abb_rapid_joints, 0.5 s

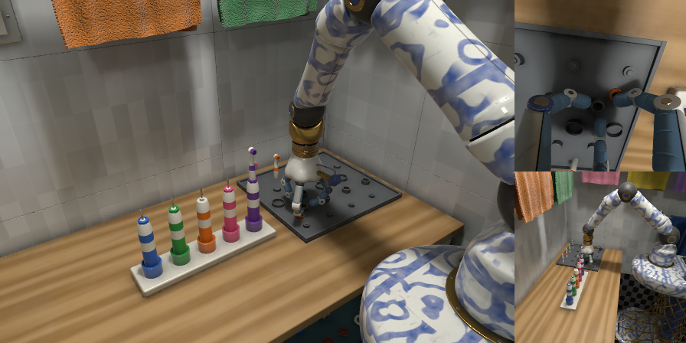R joints -5 47 -14 101 17 34 -84, 532 -45 20, 0 -1 -100, 42 91 -1, 35, tips 0 -23 133, 24 15 133, -21 13 132. Torso joints 577. Base. Camera -53 477 567, 72 -48 -50, -56 -83 -2
MoveAbsJ [-5.3,47.3,-13.8,100.8,17.4,34.3,-84.2], vmax, fine, tool0;
g_MoveTo 35.0;
Set_thumb [0.0,-23.1,132.6];
Set_index [24.4,14.6,132.8];
Set_middle [-21.5,12.6,132.5];
Set_torso [577.1];
Set_base [0.0,0.0,0.0];

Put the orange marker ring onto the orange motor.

MoveAbsJ [-6.4,44.2,-12.2,104.6,15.0,32.9,-88.0], vmax, fine, tool0;
g_MoveTo 15.3;
Set_thumb [0.0,-15.2,127.8];
Set_index [11.2,5.7,126.2];
Set_middle [-8.7,5.4,125.4];
Set_base [-0.1,0.0,0.0];
